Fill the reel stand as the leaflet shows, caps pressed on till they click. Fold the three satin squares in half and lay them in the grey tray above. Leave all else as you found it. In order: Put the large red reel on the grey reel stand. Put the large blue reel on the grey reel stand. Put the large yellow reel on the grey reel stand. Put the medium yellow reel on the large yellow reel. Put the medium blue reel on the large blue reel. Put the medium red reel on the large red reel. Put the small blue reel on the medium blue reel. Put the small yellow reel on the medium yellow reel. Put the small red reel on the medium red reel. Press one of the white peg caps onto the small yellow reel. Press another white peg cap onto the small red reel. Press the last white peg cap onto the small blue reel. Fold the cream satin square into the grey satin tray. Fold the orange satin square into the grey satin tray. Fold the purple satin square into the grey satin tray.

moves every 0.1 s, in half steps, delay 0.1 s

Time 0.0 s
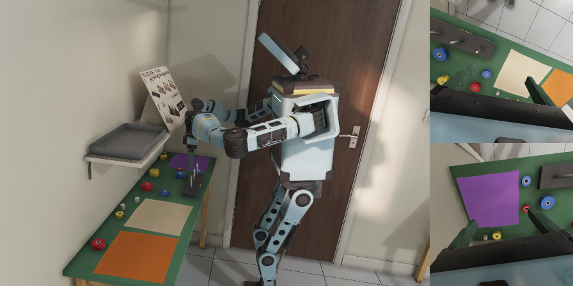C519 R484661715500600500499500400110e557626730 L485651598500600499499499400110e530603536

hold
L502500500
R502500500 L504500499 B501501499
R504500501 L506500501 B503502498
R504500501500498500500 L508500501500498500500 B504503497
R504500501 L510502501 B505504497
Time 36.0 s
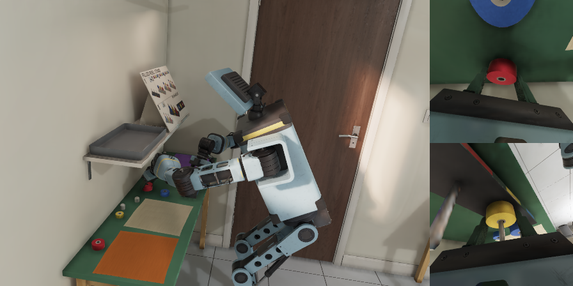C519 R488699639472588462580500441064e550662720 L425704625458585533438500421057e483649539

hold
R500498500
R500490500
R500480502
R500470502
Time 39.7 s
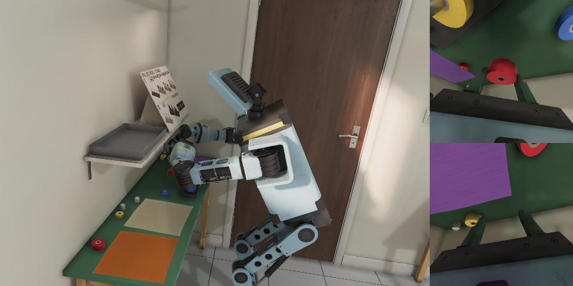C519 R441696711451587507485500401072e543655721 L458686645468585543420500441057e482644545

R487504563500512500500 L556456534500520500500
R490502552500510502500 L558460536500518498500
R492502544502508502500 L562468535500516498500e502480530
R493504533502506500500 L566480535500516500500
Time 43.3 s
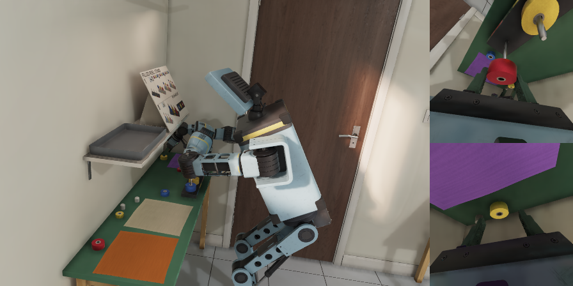C519 R438697731452587514472500404072e541653721 L491675663482585550406500466057e486640561

L500508500
L500512500
L500512500
L500512500
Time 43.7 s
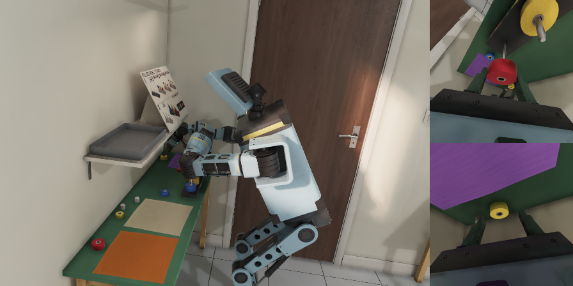C519 R438697731452587514472500404072e541653721 L491677663482585550406500466057e486641561

L500512500
L500510500
L500510500
L500512500
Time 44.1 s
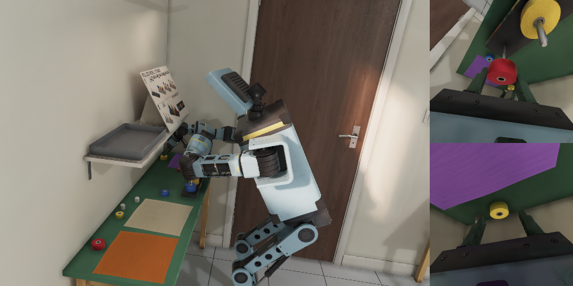C519 R438697731452587514472500404072e541653721 L491679663482585550406500466057e486643561

L500512500
L500512500
L500512500
L500510500
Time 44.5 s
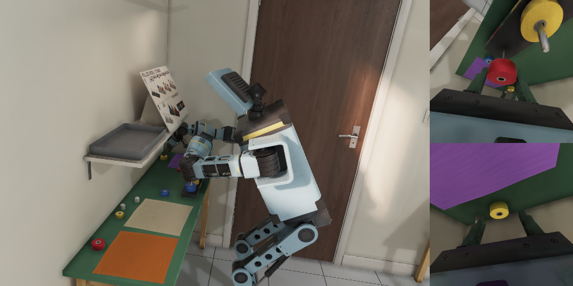C519 R438697731452587514472500404072e541653721 L491682663482585550406500466057e487644560

L500510500
L500512498
L500512498
L500512500
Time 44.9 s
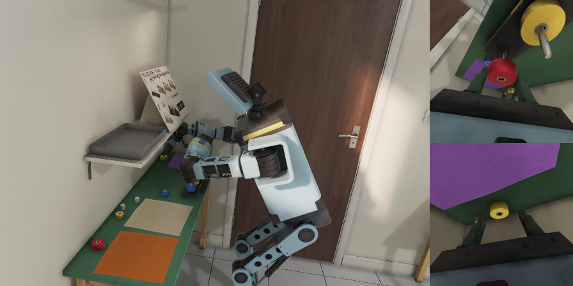C519 R438697731452587514472500404072e541653721 L491684663482584550406500466057e487645560

L500512500
L500510500
L500510500
L500512498
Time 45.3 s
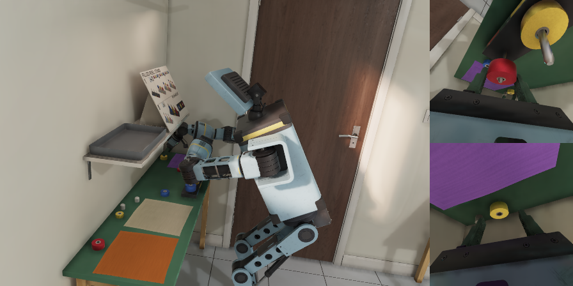C519 R438697731452587514472500404072e541653721 L491687663482585550406500466057e488647560

L500512498
L500512498
L500512498
L500512500
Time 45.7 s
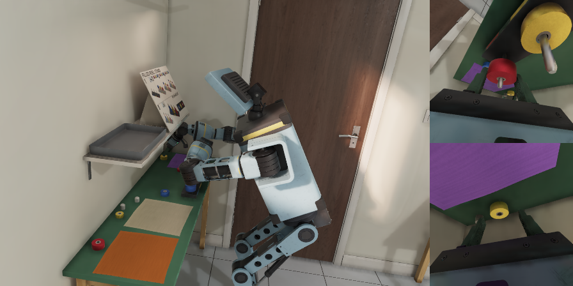C519 R438697731452587514472500404072e541653721 L491689663482584550406500466057e488648560

L500510500
L500510498
L500510498e498496500
L500512498e500498500
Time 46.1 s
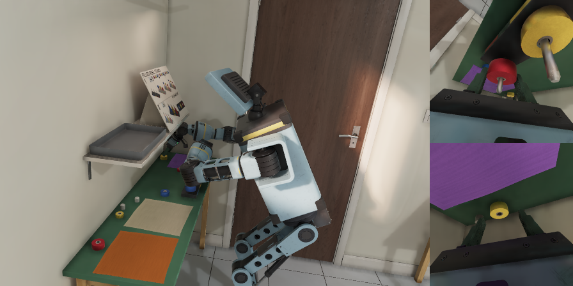C519 R438697731452587514472500404072e541653721 L491692663482584551406500466057e489649560

L500510498
L500514498
L500512498498500500500
L500512498
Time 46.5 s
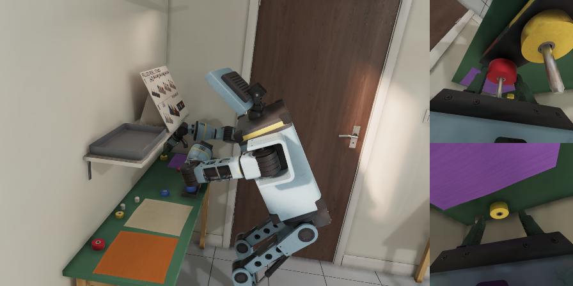C519 R438697731452587514472500404072e541653721 L491694663482585550406500466057e489650559

L500512498
L500512498
L500512498
L500512498
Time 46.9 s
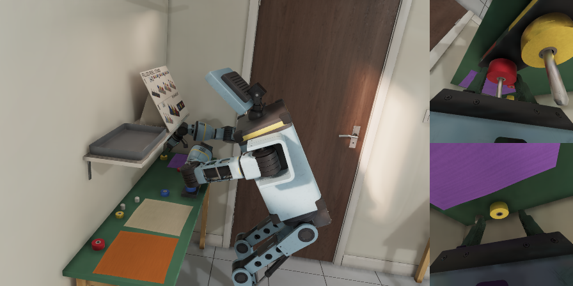C519 R438697731452587514472500404072e541653721 L491697663482585550406500466057e489651560

L500512498
L500510498
hold
hold
L500500500500500500500
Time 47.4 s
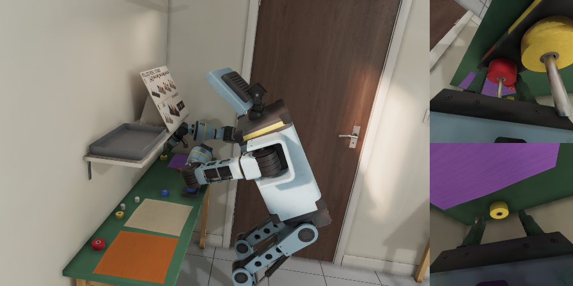C519 R438697731452587514472500404072e541653721 L491698663482585550406500466057e490652560

hold
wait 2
L500500500500500500515
hold
hold
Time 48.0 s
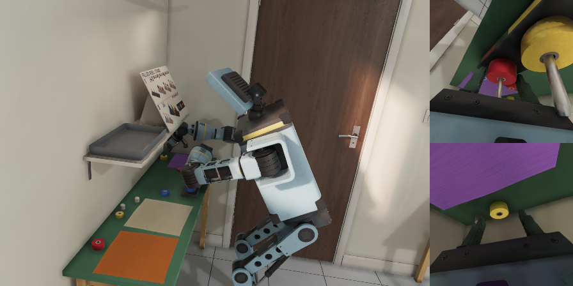C519 R438697731452587514472500404072e541653721 L491698663482585550406500466072e490652560

hold
L500498500
L500492500
L500484498
L500468498
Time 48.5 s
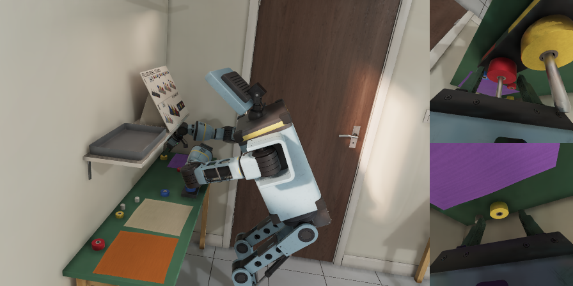C519 R438697731452587514472500404072e541653721 L491696663482585550406500466072e490651559

L500452498
L502436498
L499428496
L495432491500498498500e485462496
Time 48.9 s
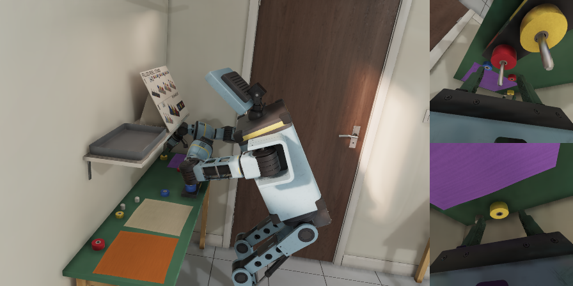C519 R438697731452587514472500404072e541653721 L491685663482585550406500466072e488647560

L489444481500496498500
L477466465498492500500
L464488449498488500500
L457500440498486498500
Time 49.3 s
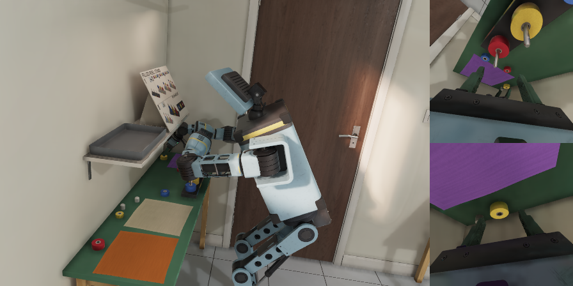C519 R438697731452587514472500404072e541653720 L486675655479585548408500461072e484641554

L452506436498486498500
L452510434498486498500
L452512434498484498500e489500443
L456514436496484499500
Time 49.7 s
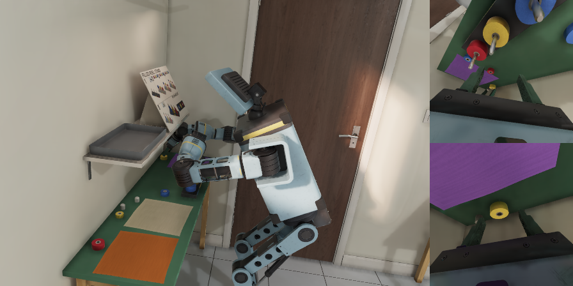C519 R438697731452587514472500404072e541653720 L477677643476586545412500452072e482642544

R500500500500500500496 L456518436495484497500
R496506503 L458526437495484497500
R491512505500500500496 L460532437495484497500
R487518506500500500496 L462536437495484497500
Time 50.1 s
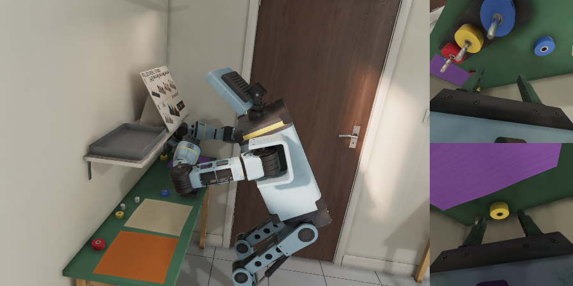C519 R437698731452587514472500404066e540653720 L468681629472588539419500442072e481644533

R485520506500500502496 L460536437495484497500
R485522506500500502496 L461536439495486497500e504504457
R487522508 L463534443495486497500
R489520506 L471534452495486497500
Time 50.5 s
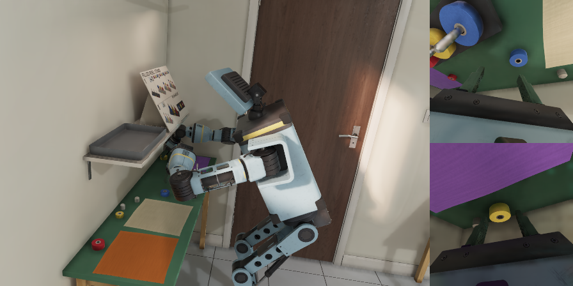C519 R434702733452587514472500404060e537654718 L459689616471590533426501433072e482646522

R491516505 L478534463496488499500
R494510503 L484530476498492500500
R498504500 L490524485500494500500
L495512493
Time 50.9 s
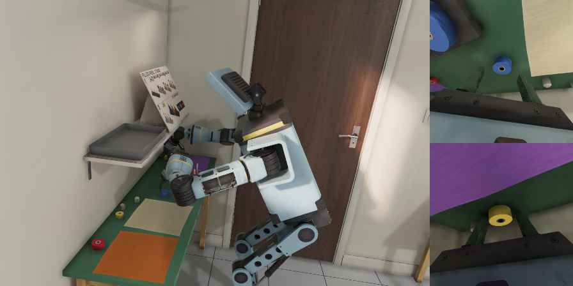C519 R432705733452587514472500404060e535655716 L455696609469591529431500428072e483648517

hold
hold
R500500500500500500496
hold
R500500500500500500496
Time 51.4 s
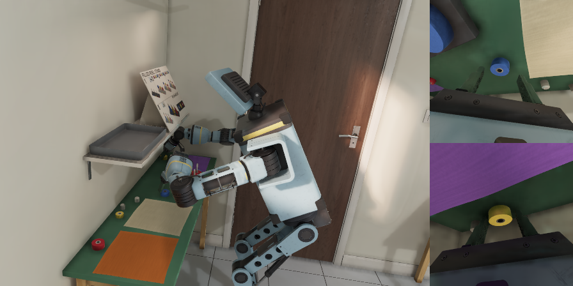C519 R432705733452586514472500404056e535655716 L454697608469591529432500427072e484649516

R500500500500500500496
hold
R500500500500500500496
hold
